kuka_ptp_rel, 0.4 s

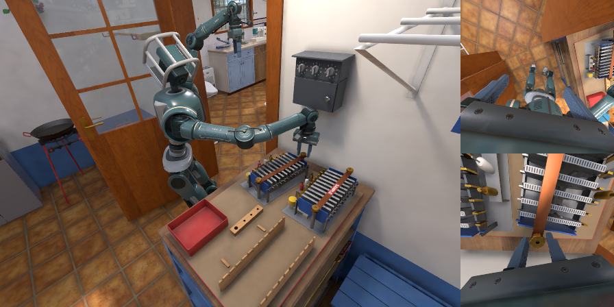R joints 82 30 -62 42 -112 101 -42, 620 -337 1037, -1 2 -100, -78 63 2, 36. L joints 160 9 -135 55 -23 115 -148, 396 131 1448, 0 0 -100, 0 -100 0, 110. Torso joints 451. Base. Camera 191 -1169 1683, 7 82 -57, 99 -14 -9

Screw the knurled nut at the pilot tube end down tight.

R: PTP_REL {A1 1.11, A2 0.61, A3 -3.78, A4 0.60, A5 2.85, A6 -1.25, A7 -46.29}
